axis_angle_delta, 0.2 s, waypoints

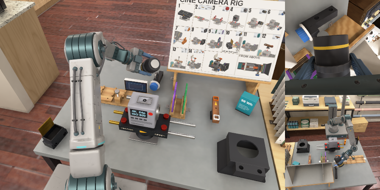R 717 -26 157, 37 -77 -53, 79 -3 61, 78. Base. Camera -112 -196 795, 68 18 -71, 23 -97 -2

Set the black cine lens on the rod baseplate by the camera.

position: -3.1 -2.6 2.9; rotation: 0.65 -0.51 -0.57 19.2; gripper: 6.8
base: 0.0 0.0 0.0
